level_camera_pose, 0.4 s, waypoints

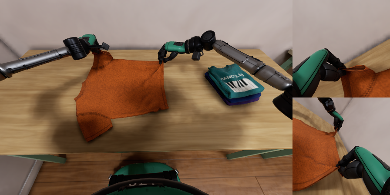R 87 353 493, -37 92 15, -84 -40 37, 0, tips 12 46 123, 22 50 126, 4 55 127, -12 47 122, -28 49 109. L -266 336 564, -6 87 49, 12 49 -86, 0, tips 15 -41 125, 22 -52 126, 5 -50 125, -13 -47 121, -27 -49 109. Base. Camera 462, 1 81 59, 100 -1 0
R522588373463592515416460537000t500500500i500500500m500500500r500500500l500500500 L433584391494587549512549414000t500500500i500500500m500500500r500500500l500500500 B500500500

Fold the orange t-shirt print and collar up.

R523593378466593514415463538000t510538475i495474486m501483491l500501500 L435589396495587550510550414001t507455472i496529485m499513493
